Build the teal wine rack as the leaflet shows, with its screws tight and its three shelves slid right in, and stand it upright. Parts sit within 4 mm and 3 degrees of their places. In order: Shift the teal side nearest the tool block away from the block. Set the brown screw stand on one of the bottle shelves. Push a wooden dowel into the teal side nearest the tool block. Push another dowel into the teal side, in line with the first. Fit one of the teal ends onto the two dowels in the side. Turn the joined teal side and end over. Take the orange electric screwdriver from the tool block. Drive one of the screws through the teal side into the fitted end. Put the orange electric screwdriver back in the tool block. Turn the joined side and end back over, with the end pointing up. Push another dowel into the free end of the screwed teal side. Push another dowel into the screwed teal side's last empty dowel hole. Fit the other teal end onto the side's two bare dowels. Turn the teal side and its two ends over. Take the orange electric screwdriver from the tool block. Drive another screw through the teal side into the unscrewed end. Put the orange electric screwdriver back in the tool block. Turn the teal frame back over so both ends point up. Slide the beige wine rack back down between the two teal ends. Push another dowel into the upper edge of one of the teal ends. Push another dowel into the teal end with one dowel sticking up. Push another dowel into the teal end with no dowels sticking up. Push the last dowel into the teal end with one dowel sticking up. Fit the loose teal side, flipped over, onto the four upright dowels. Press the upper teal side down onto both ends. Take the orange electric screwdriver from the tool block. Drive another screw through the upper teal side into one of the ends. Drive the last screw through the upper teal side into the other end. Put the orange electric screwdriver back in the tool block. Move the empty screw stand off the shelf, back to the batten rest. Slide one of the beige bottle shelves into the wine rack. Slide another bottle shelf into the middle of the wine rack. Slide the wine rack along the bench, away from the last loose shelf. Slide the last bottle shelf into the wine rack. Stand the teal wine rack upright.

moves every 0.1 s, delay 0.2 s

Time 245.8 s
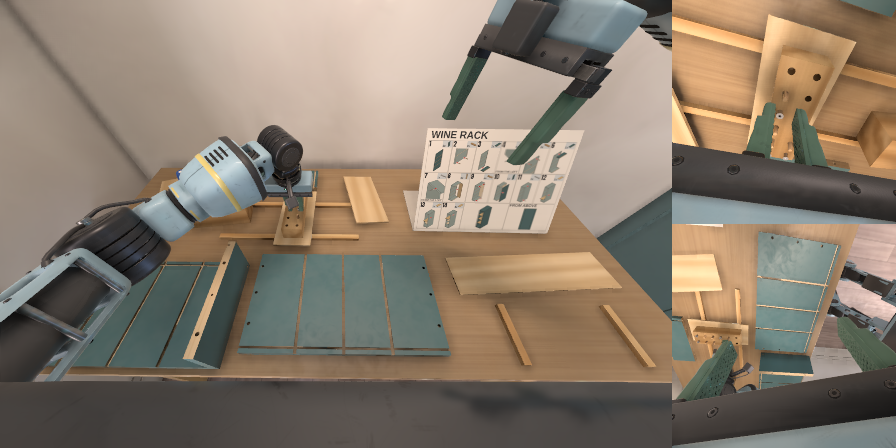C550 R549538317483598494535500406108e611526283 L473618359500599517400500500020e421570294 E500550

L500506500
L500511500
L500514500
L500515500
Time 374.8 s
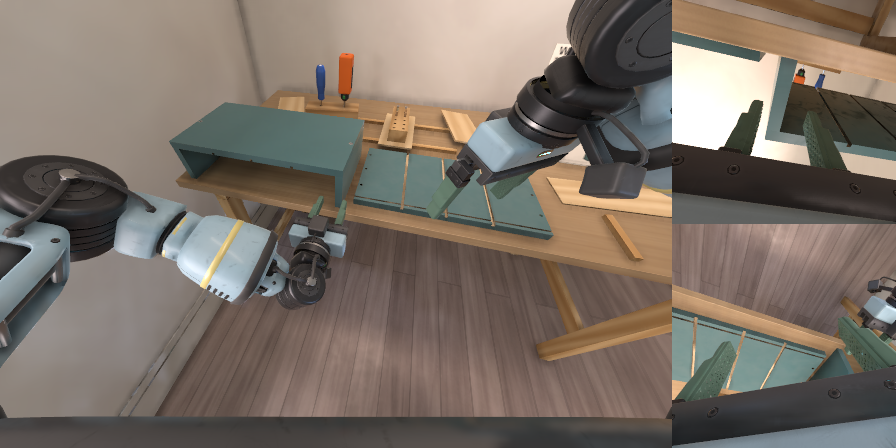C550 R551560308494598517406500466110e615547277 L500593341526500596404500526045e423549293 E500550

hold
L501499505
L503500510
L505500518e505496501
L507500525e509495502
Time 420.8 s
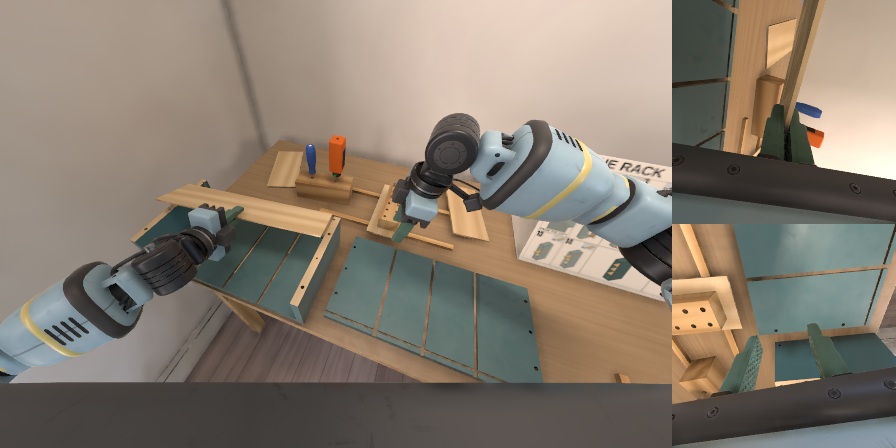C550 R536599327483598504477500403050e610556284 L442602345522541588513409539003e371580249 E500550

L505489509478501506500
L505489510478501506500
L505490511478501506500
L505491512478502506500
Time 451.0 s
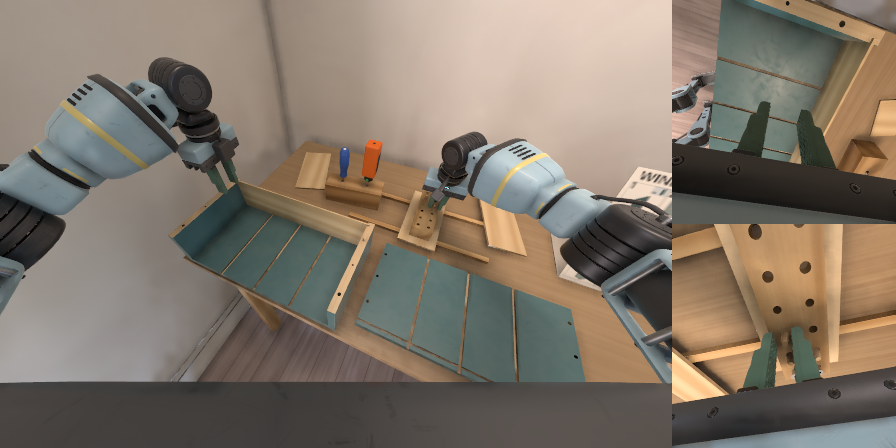C550 R579625371507599516409500542007e599564289 L437590352500600501536500593030e397553288 E500550

hold
hold
hold
R500496500
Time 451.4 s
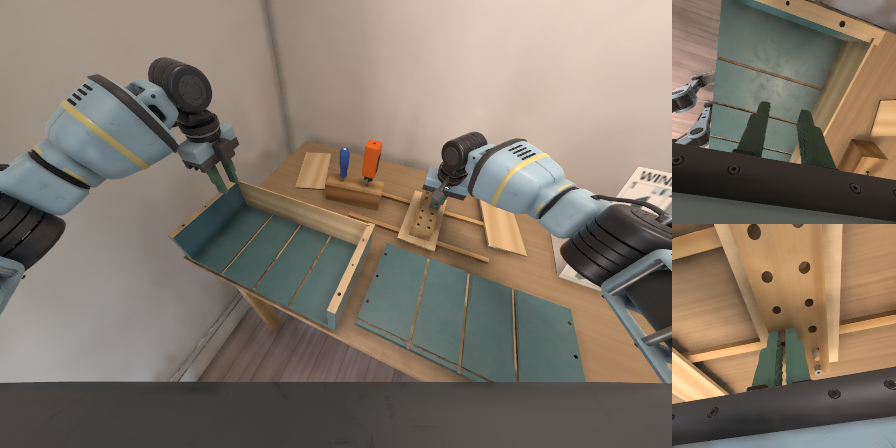C550 R579625371507598516409500542006e599564289 L437590352500600500536500593030e397553288 E500550

R500490500
R501479500
R501469500
R500458500
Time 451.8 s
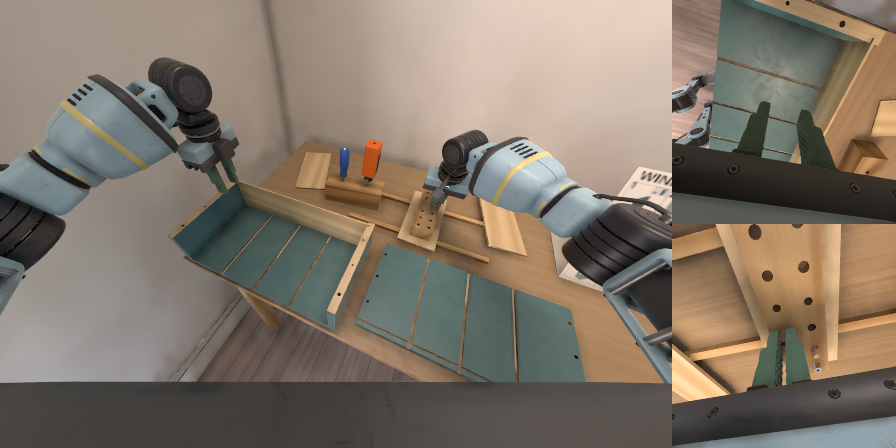C550 R579622371507599516409500542006e600562289 L437590352500600500536500593030e397553288 E500550

R498454499
R492459493
R485469485e509486497
R476482475
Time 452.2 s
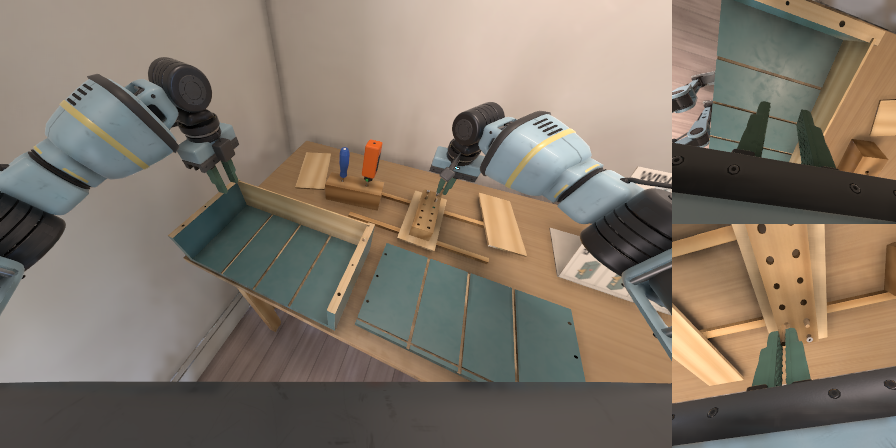C550 R579605370507598516409500542006e602555289 L437590352500600500536500593030e397553288 E500550

R468493467
R464500463
R463500462
R462500462
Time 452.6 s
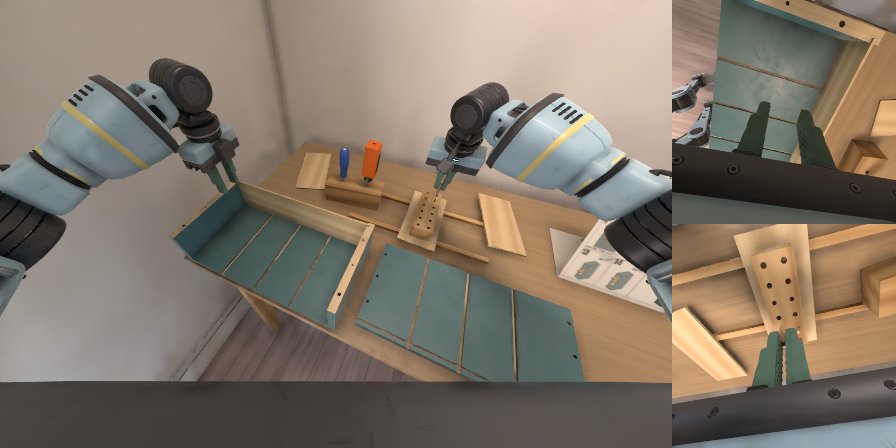C550 R567598359507598516409500542006e607555287 L437590352500600500536500593030e397553288 E500550

R462500461e498503501
R462501461
R462500462
R461501462
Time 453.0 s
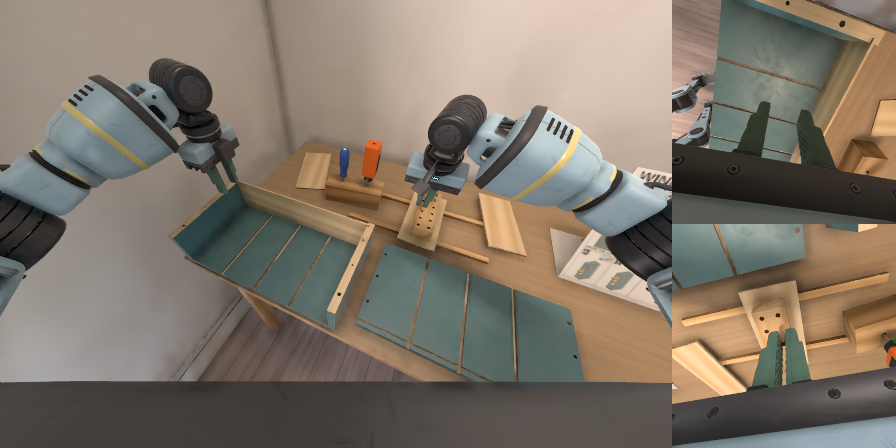C550 R552598342508598516409500542006e607556287 L437590352500600500536500593030e397553288 E500550

R462500462e485502508
R462500462e484493510
R463500462e481490511
R463500461e477487512
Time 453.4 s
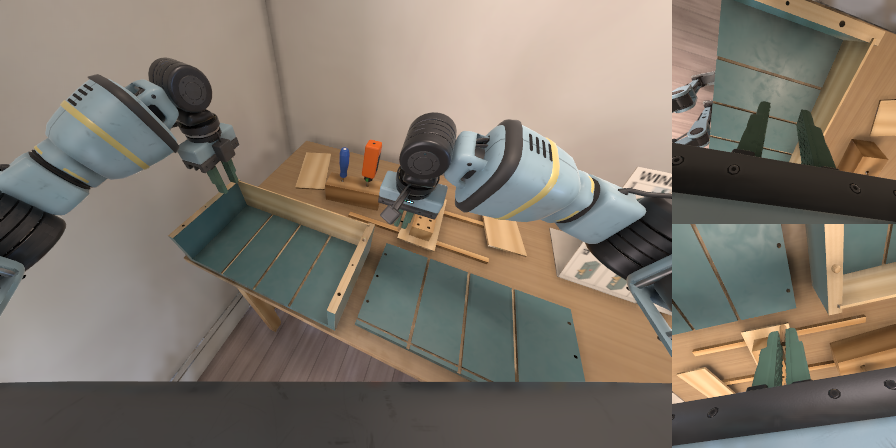C550 R535598326508598516409500542006e601557290 L437590352500600500536500593030e397553288 E500550

R462500462e472488513
R462500462e470485513
R464501462e467489511
R467503466e467496509
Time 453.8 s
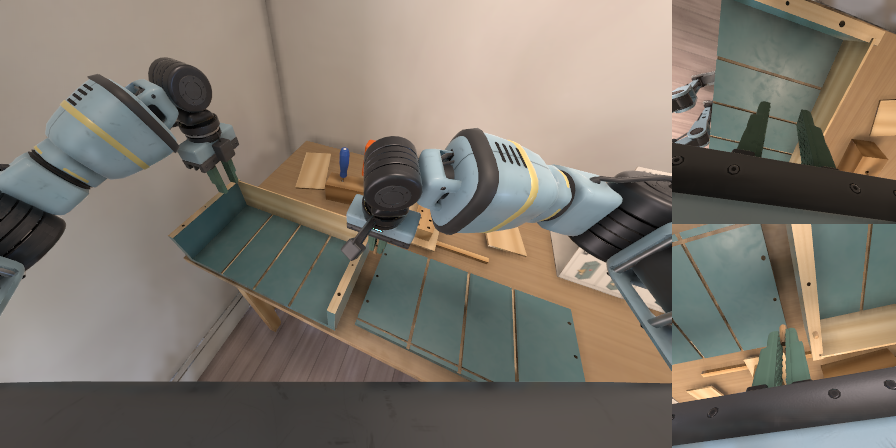C550 R519598310508598516409500542006e589551295 L437590352500600500536500593030e397553288 E500550

R472506471e469505506
R481509481e479508503
R490509490
R497506496
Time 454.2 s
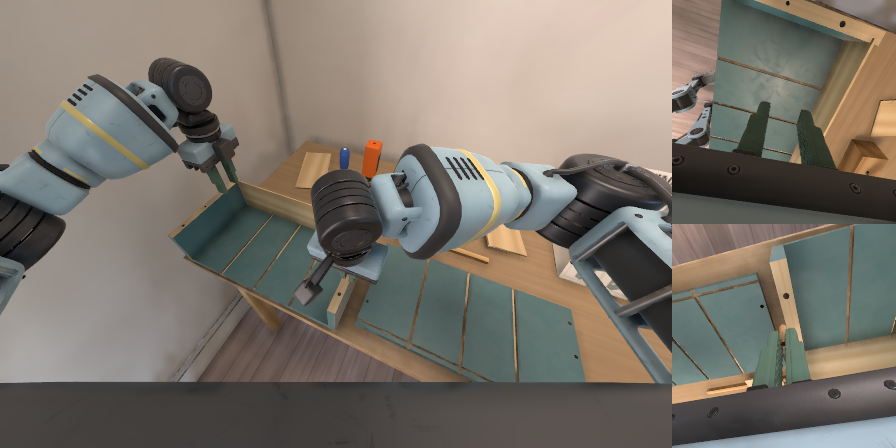C550 R506600296507598516409500542006e577551298 L437590352500600500536500593030e397553288 E500550

hold
hold
hold
hold
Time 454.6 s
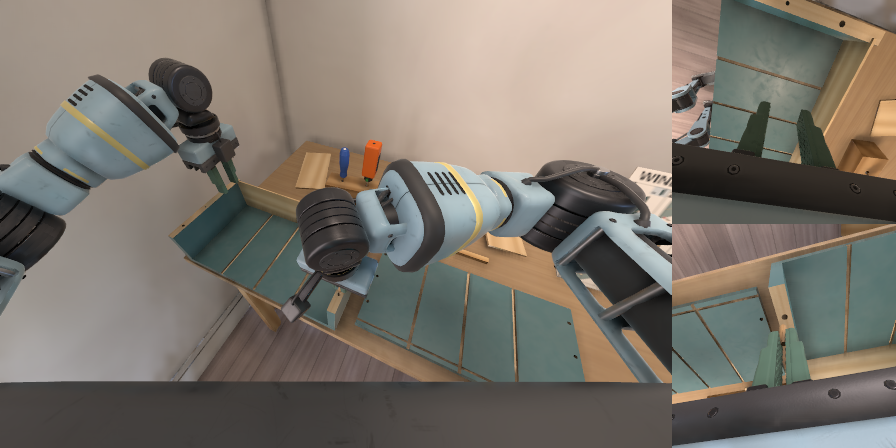C550 R504602295507598516409500542006e576553298 L437590352500600500536500593030e397553288 E500550

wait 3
R498505500
R497510499
R498511500
R499510501
R500508502
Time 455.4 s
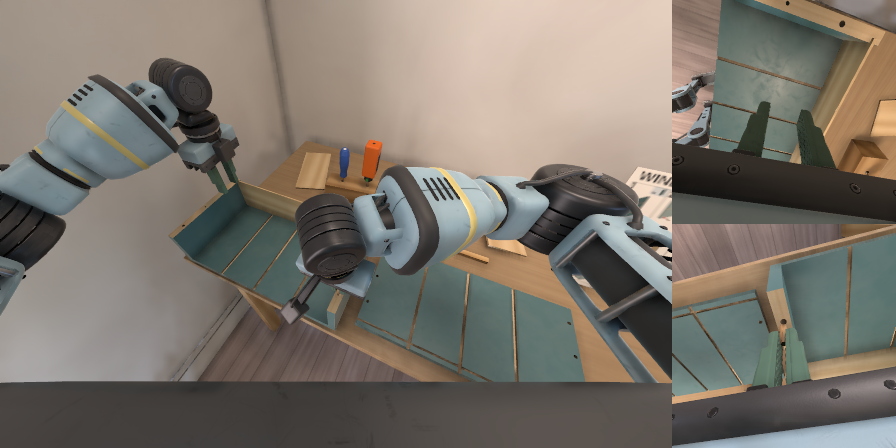C550 R503605295507598516409500542006e575554298 L437590352500600500536500593030e397553288 E500550

R501507502
R502509501
R501511500
R501512501
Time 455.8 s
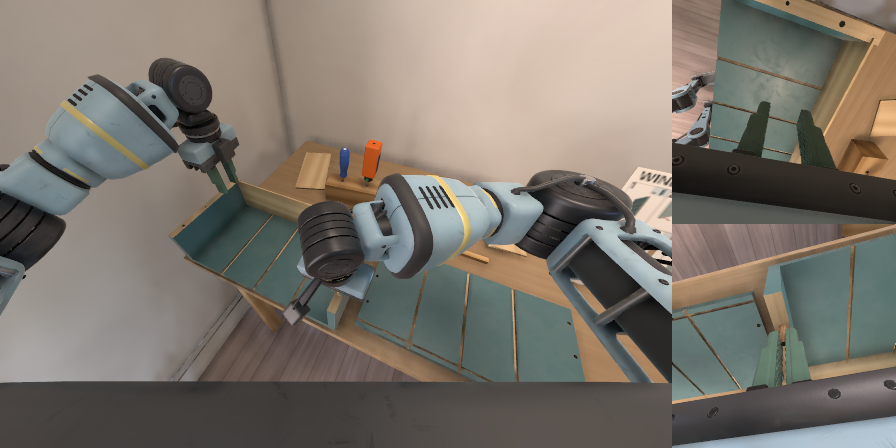C550 R504608295507598516409500542006e576556298 L437590352500600501536500593030e397553289 E500550

R500513501
R500512501
hold
hold
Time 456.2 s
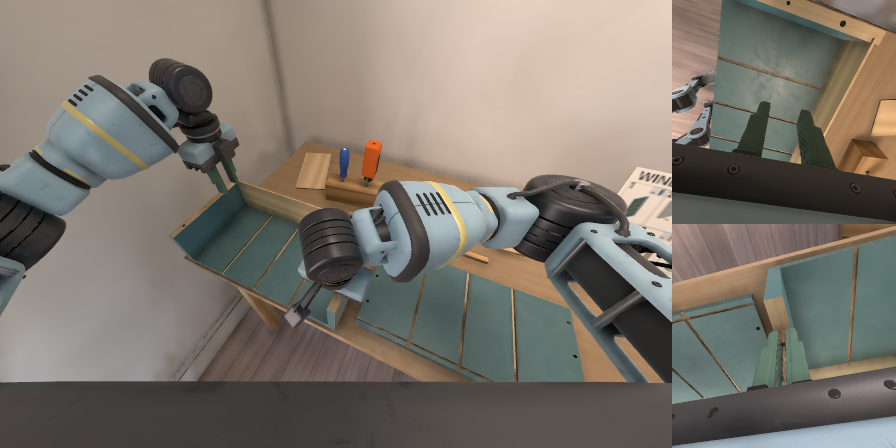C550 R503611296507598516409500542006e575558298 L437590352500600501536500593030e397553289 E500550

R500503500
R500496500
R500495500
hold
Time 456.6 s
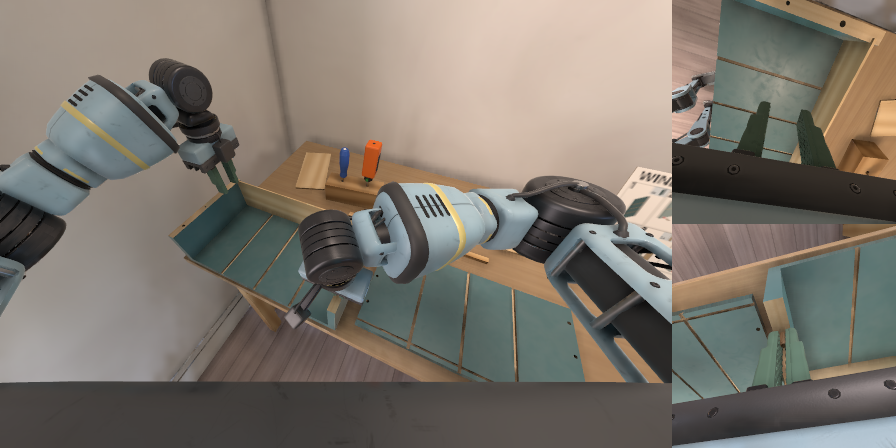C550 R504611295508598516409500542006e576558297 L437590352500600500536500593030e397553288 E500550

hold
hold
hold
R500500500
hold
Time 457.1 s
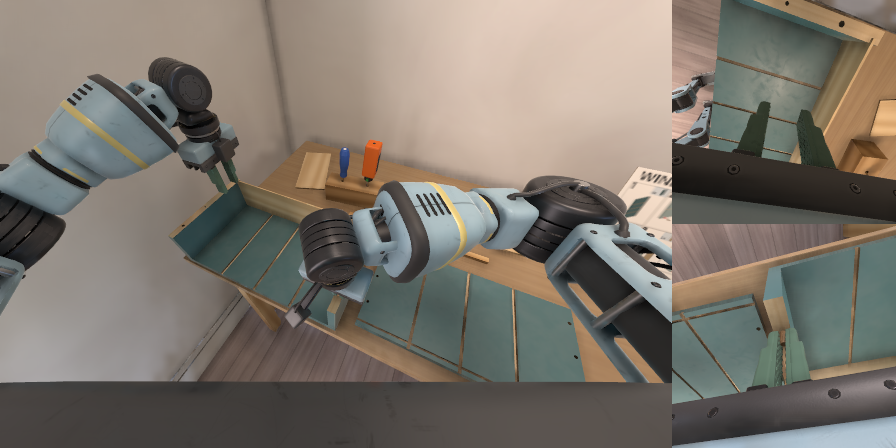C550 R504611295507598516409500542006e576558297 L437590352500600501536500593030e397553288 E500550

hold
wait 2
R500500500500500500510
R500499500
R499497499
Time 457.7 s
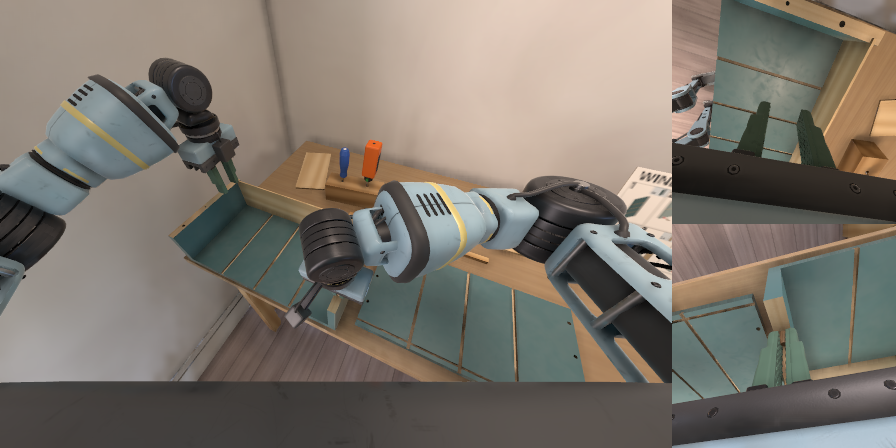C550 R504611295507598516409500542006e576558297 L437590352500600500536500593030e397553288 E500550

R500497499
hold
R500500500
R500499500500500500497
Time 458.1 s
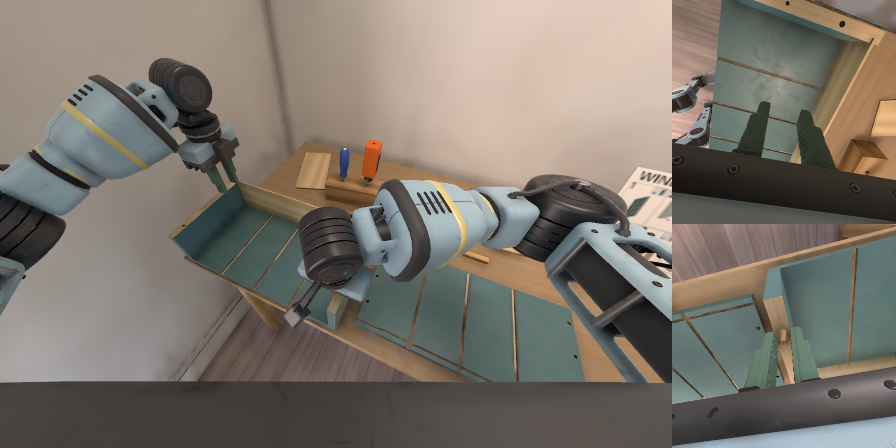C550 R504610295507598516409500542016e576557298 L437590352500600500536500593030e397553288 E500550

R500494500
R500487500
R500488501
R500494500
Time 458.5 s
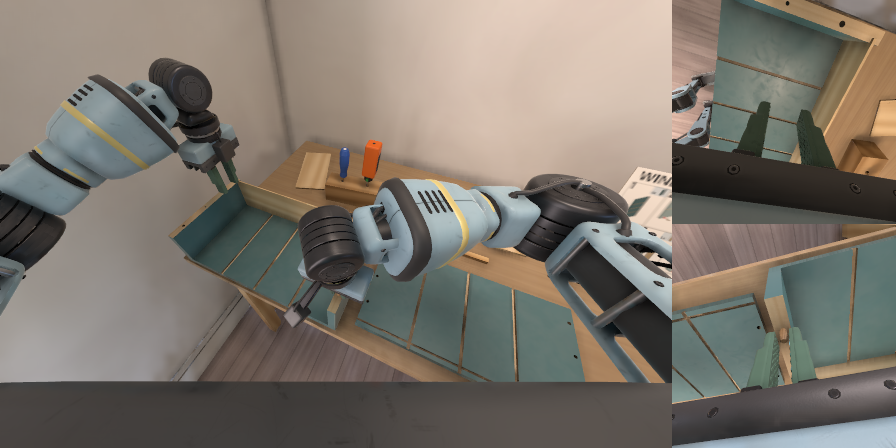C550 R504608295507598516409500542013e576556298 L437590352500600500536500593030e397553288 E500550

R500499500
R500500500500500500495
hold
R500499500500500500493
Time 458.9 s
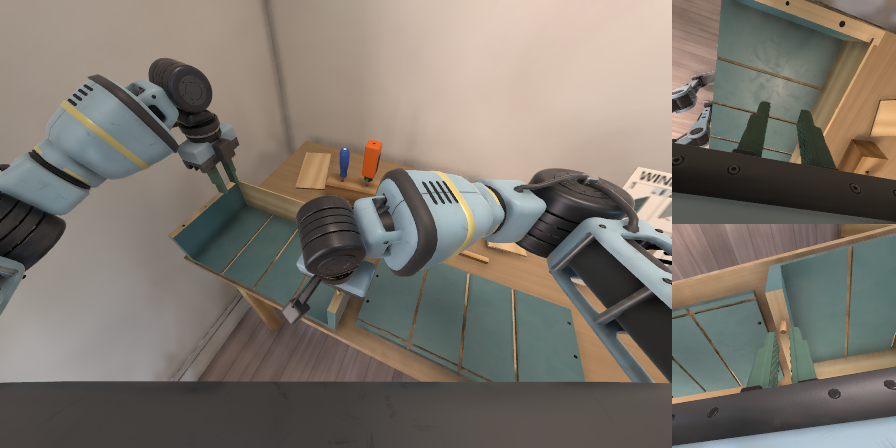C550 R504605295507598516409500542013e576555298 L437590352500600500536500593030e397553288 E500550

hold
R500500500
R500505500
R500511500
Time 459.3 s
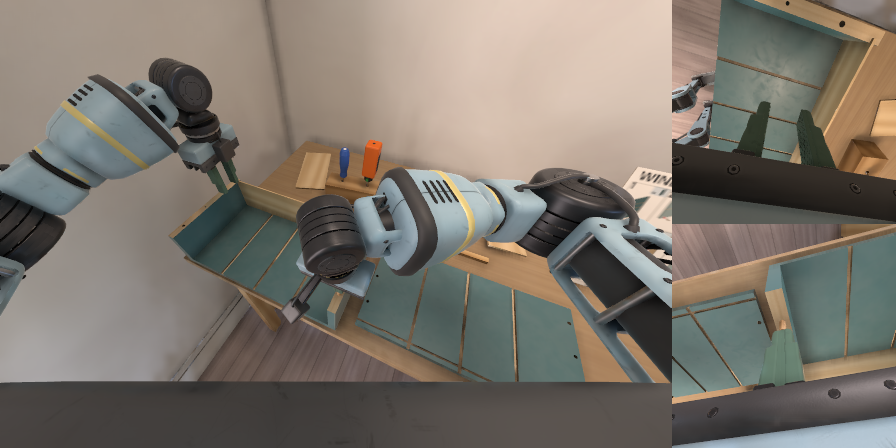C550 R504605295507598516409500542000e576555298 L437590352500600500536500593030e397553288 E500550

R500515500
R500518500
R500523500
R500525500
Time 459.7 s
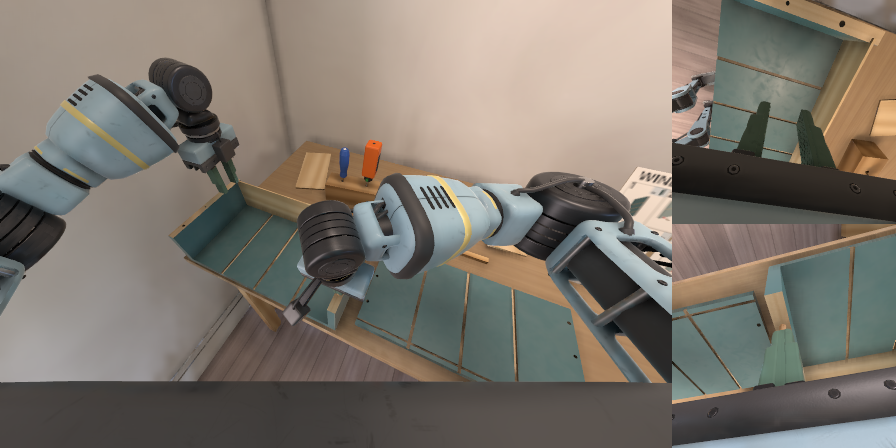C550 R503608296507598517409499542000e575557298 L437590352500600501536499593030e397553289 E500550

R500524500
hold
hold
R500511500
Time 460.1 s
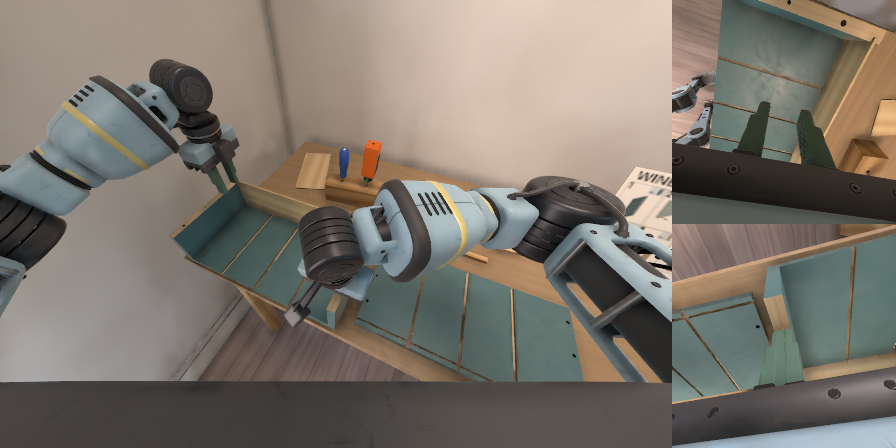C550 R503609296507598518409499542000e575558298 L437590352500600501536500593030e397553289 E500550

R500499500e500496501
R500487500
R500477500
R500481499
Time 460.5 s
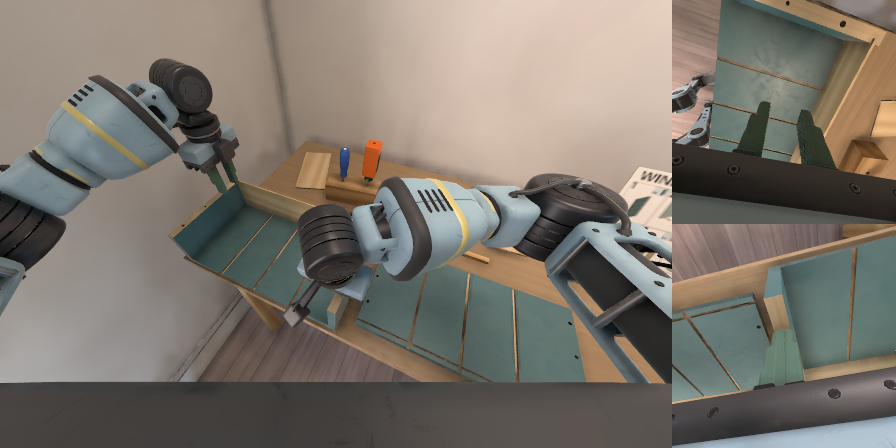C550 R504607295508598516409500542000e576556297 L437590352500600500536500593030e397553288 E500550

hold
hold
hold
L508500500
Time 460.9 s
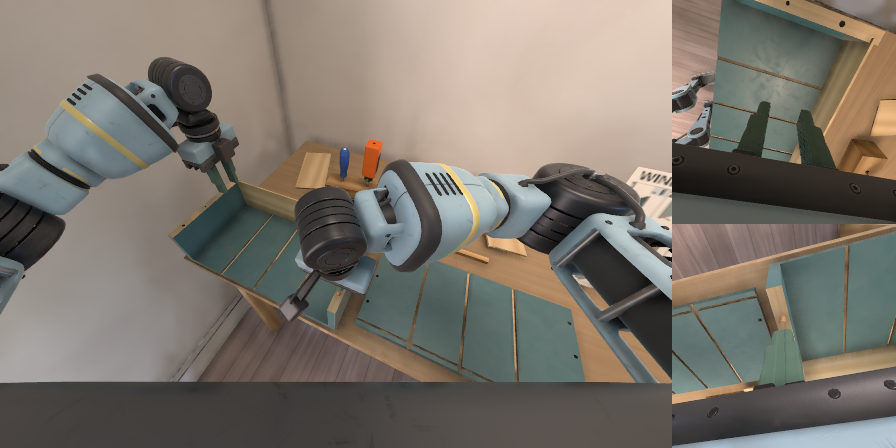C550 R503602295507598516409500542000e575554298 L437590352500600501536500593030e397553288 E500550

L518500500
L532500500
L543500500
L550499500
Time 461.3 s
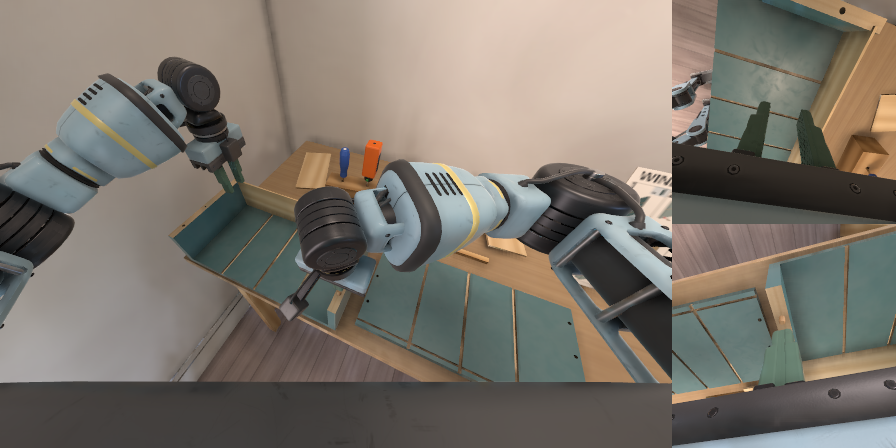C550 R503602295507598516409500542000e575554298 L445590352500600501536500593030e401553291 E500550

L549499500
L538500500
L524500500
L511500500
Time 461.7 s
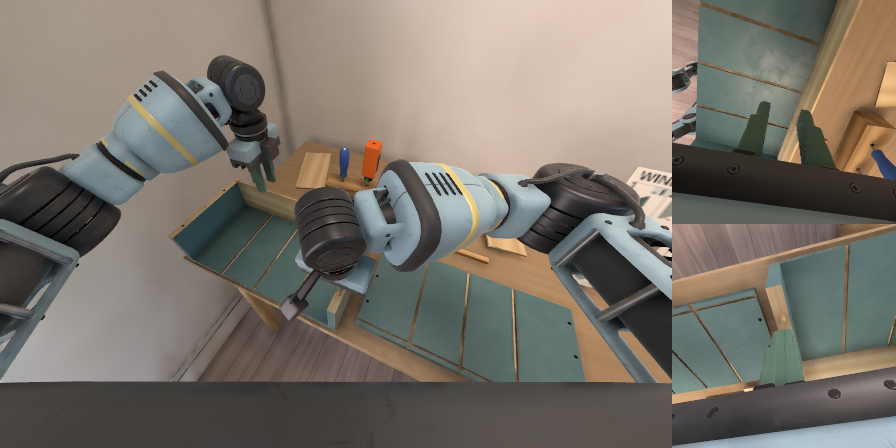C550 R503602295507598516409500542000e575554298 L464590352500600500536500593030e414553296 E500550

hold
hold
B500500499
B502498492
B506495480
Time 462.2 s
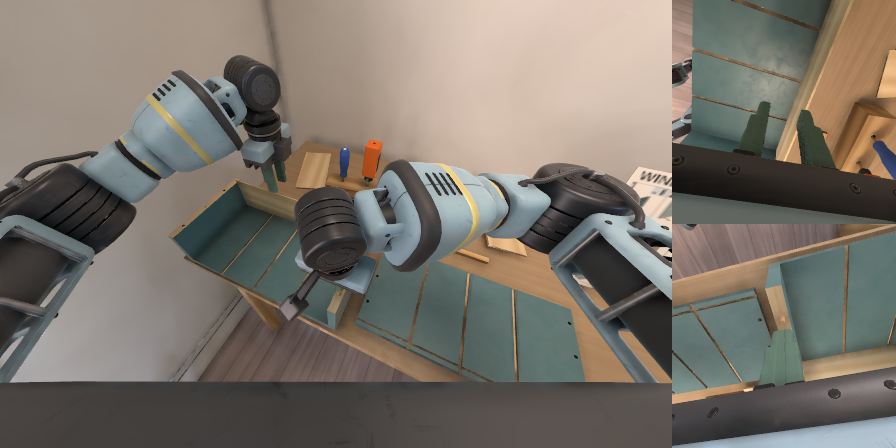C550 R503602295507598516409500542000e575554298 L467590352500600500536500593030e416553296 E500550

B510491465
R502501502 L502501502 B513488451
B516485440
B518483433
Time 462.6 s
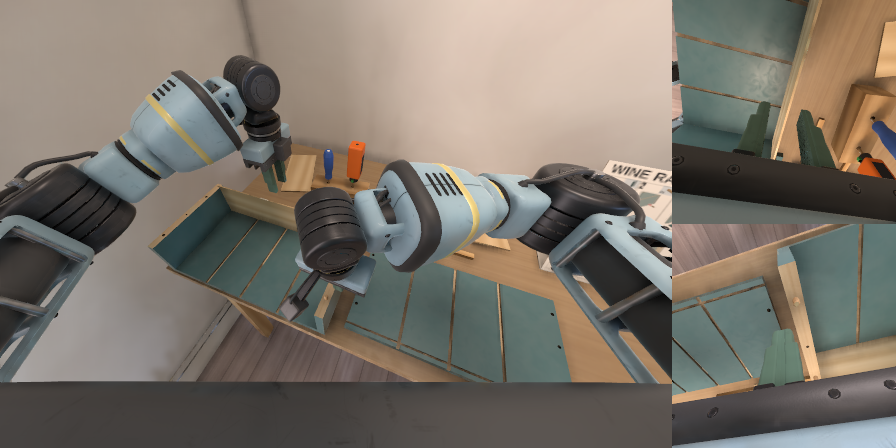C550 R504602295507598516409500542000e576554298 L467590352500600500536500593030e417553296 E500550

B519482428
B519482427
B518482428
B517483433
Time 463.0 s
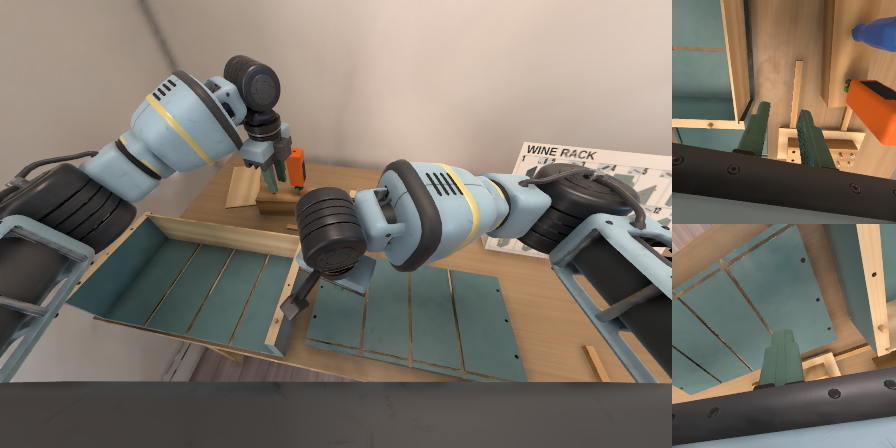C550 R504602295507598516409500542000e576554298 L467590352500600500536500593030e416553296 E500550

B515485442
B513488453
B510492465
B506495479
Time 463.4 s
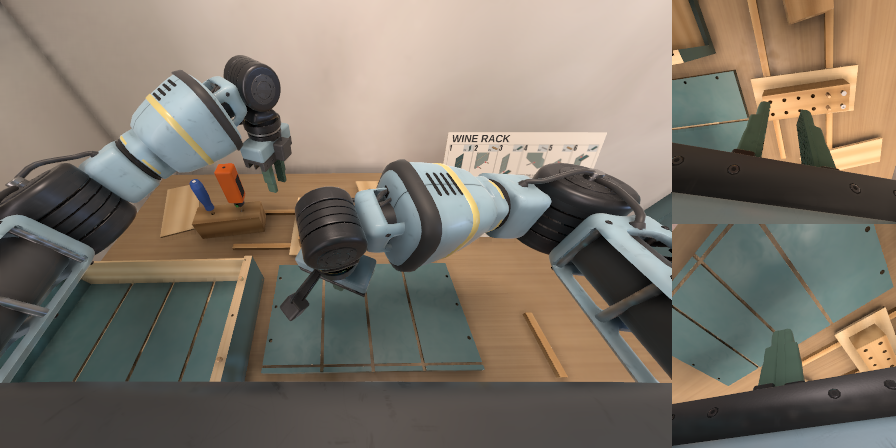C550 R503602295507598516409500542000e575554298 L467590352500600500536500593030e416553296 E500550

hold
hold
hold
hold
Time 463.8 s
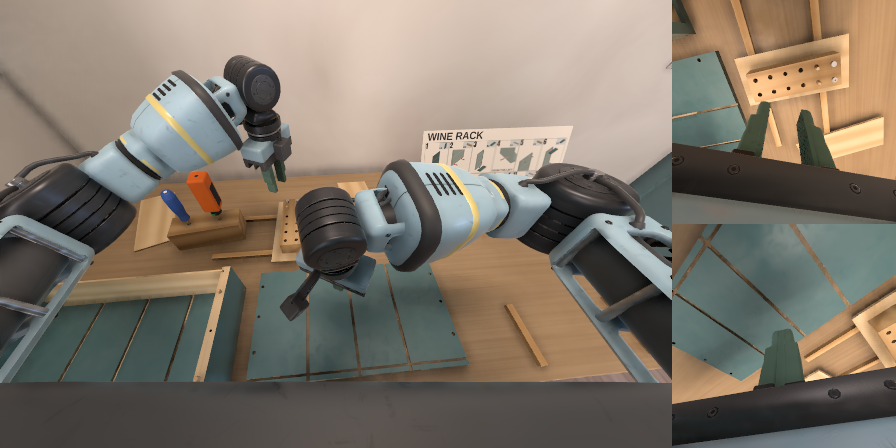C550 R503602295507598516409500542000e575554298 L467590352500600500536500593030e416553296 E500550

hold
hold
hold
hold
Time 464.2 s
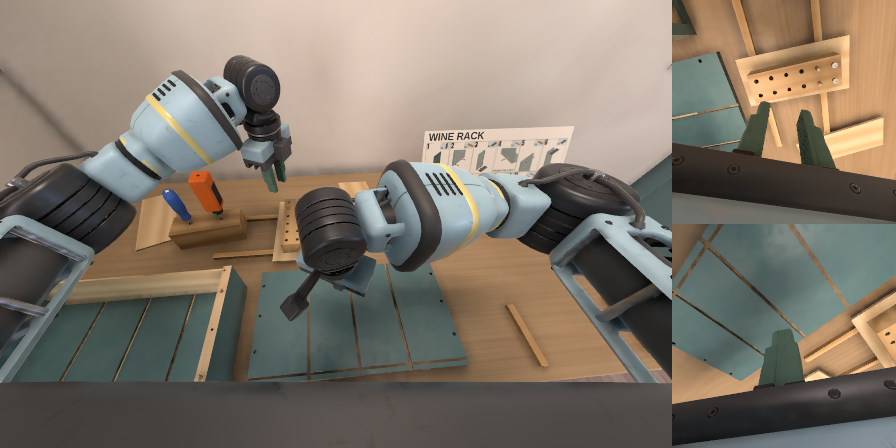C550 R503602295507598516409500542000e575554298 L467590352500600500536500593030e416553296 E500550

L500500500500499500490
L500501501500497500500e498495500
L501504503501490500500e498493500
L501506506502483500500
L502509507502478499500
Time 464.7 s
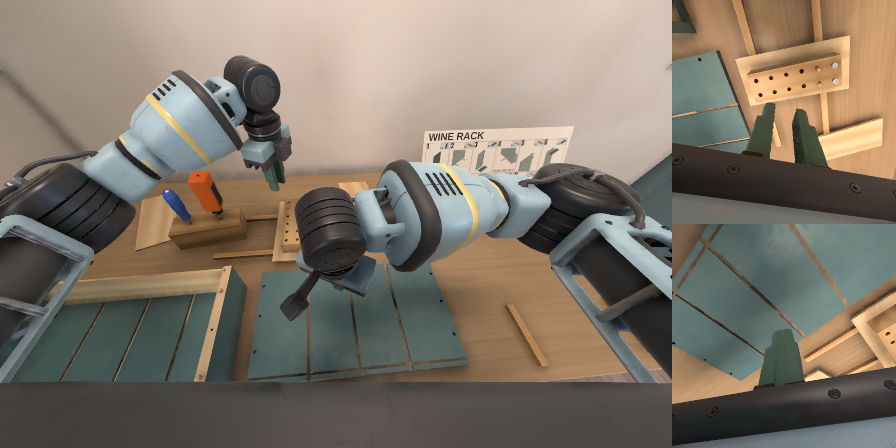C550 R504602295507598516409500542000e575554298 L467590352500600501532499595020e416551296 E500550

L503511508502474499500
L503512509502472499500
L503511509503472499500
L502511509503473499500
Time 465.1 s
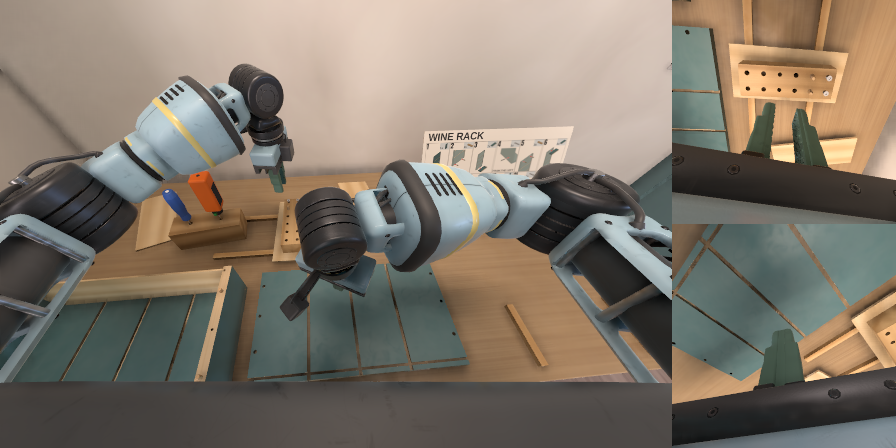C550 R504602295507598516409500542000e575554298 L468594355500600503498497600020e418554297 E500550

L502511509503473499500
L503511509503473498500
L503511509503472498500e505504501
L502511508502472498500e506503501
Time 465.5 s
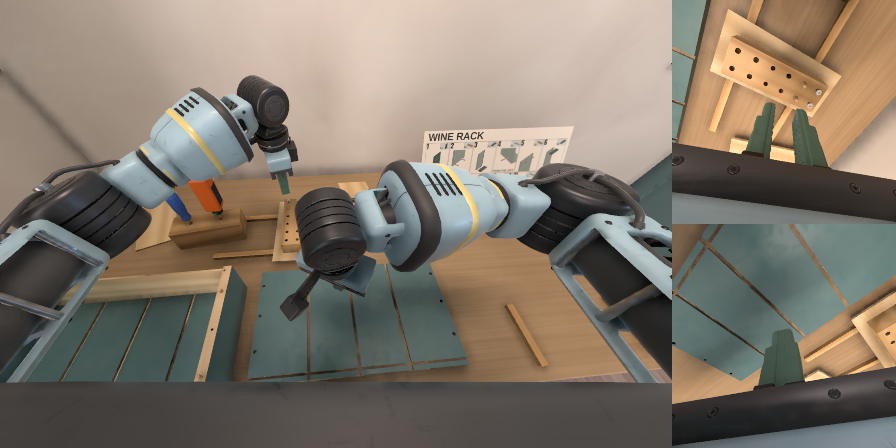C550 R504602295507598516409500542000e575554298 L469599359499600507458493591020e421557297 E500550

L503510508503473497500
L503511509503473497500
L502512509503472497500
L503511509503472497500
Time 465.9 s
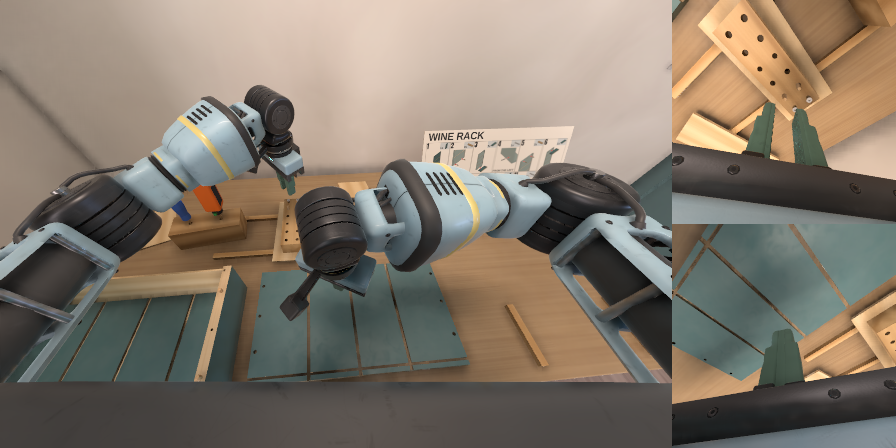C550 R503602295507598516409500542000e575554298 L470603363500599511425492566020e424559297 E500550

L503511508503473497500
L502511509503473496500
L502511509503473496500
L503513507502475496500
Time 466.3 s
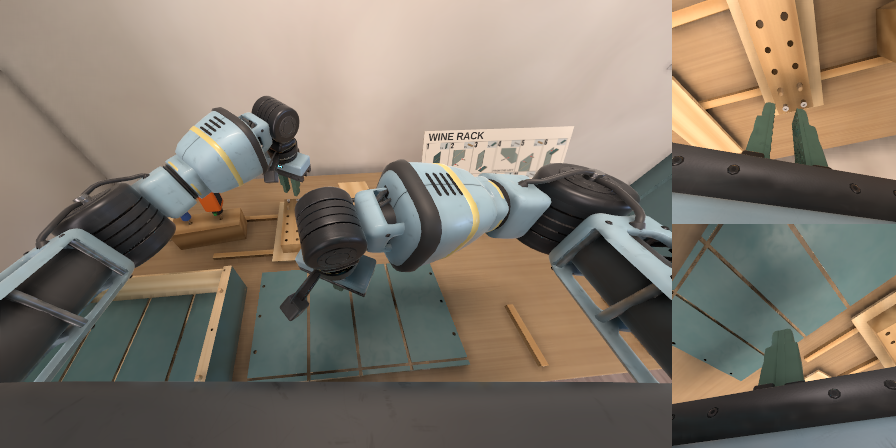C550 R503602295507598516409500542000e575554298 L471608367499599514405495530020e427562297 E500550

L502514507502479497500
L501514505502486498500
L501512502501493499500
L500507500
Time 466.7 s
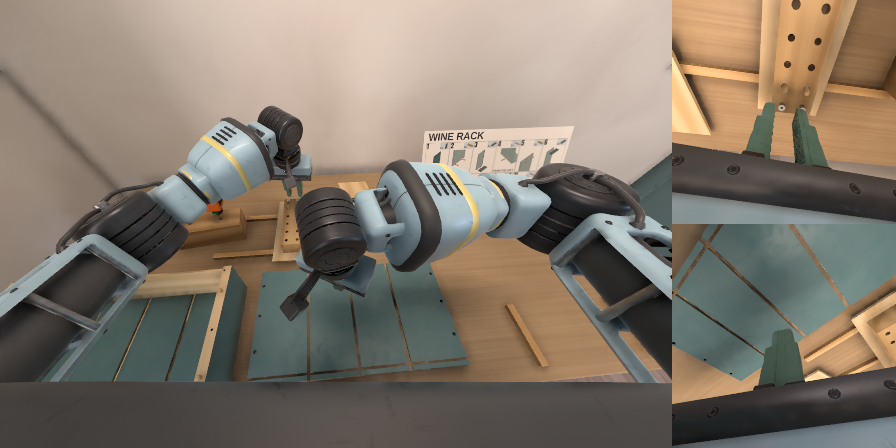C550 R503602295507598516409500542000e575554298 L472614370498599517400499496020e431565297 E500550

hold
L500500500501500500500
hold
hold
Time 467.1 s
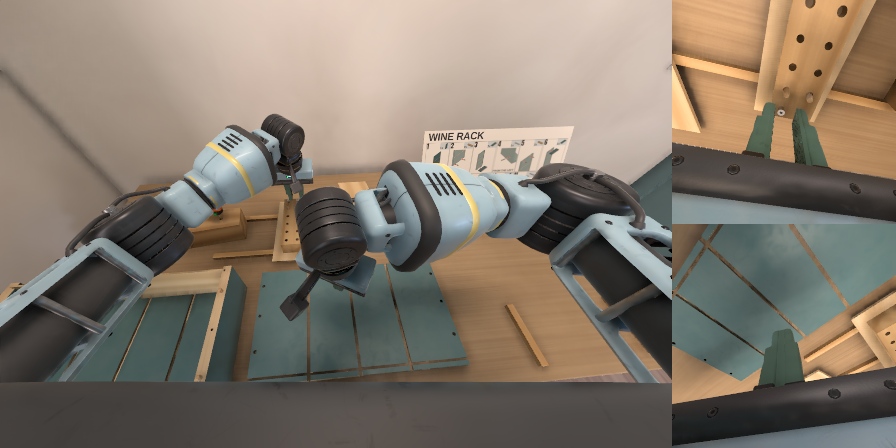C550 R503602295507598516409500542000e575554298 L473616370498599517400500492020e431566296 E500550

hold
hold
L499499500
hold
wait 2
